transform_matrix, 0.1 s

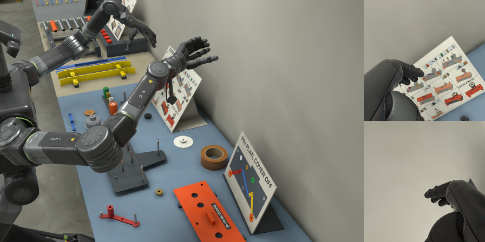R 664 -208 549, 96 -19 22, 23 97 -13, 96, tips 15 -12 123, 21 106 124, 4 106 125, -13 107 122, -28 104 102. L 553 234 417, 0 0 -100, -100 0 0, 96, tips 15 12 123, 21 -106 124, 4 -106 125, -13 -107 122, -28 -104 102. Base. Camera 128 -1243 1063, 32 76 -56, 92 -38 1
right matrix: 0.190 0.226 0.955 0.664 -0.175 0.965 -0.193 -0.208 -0.966 -0.131 0.223 0.549; gripper: 0.096; thumb: 0.015 -0.012 0.123; index: 0.021 0.106 0.124; middle: 0.004 0.106 0.125; ring: -0.013 0.107 0.122; little: -0.028 0.104 0.102
left matrix: 0.001 -1.000 -0.001 0.553 -1.000 -0.001 0.002 0.234 -0.002 0.001 -1.000 0.417; gripper: 0.096; thumb: 0.015 0.012 0.123; index: 0.021 -0.106 0.124; middle: 0.004 -0.106 0.125; ring: -0.013 -0.107 0.122; little: -0.028 -0.104 0.102
base: 0.000 0.000 0.000

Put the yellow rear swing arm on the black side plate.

right matrix: -0.137 0.338 0.931 0.659 -0.014 0.939 -0.343 -0.214 -0.990 -0.060 -0.124 0.502
left matrix: 0.000 -1.000 0.000 0.553 -1.000 0.000 0.002 0.234 -0.002 0.000 -1.000 0.417
